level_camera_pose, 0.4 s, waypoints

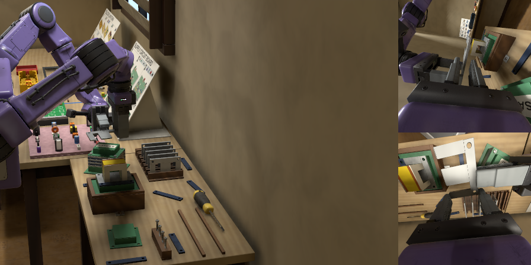R -221 653 1777, 1 100 0, -35 0 93, 63. L -272 663 1800, 28 0 -96, 0 100 0, 24. Base. Camera 1591, 1 35 94, 100 -2 0
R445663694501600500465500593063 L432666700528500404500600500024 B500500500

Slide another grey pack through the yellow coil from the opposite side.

R435662677500600500406500535053 L437667716526535410491594534024
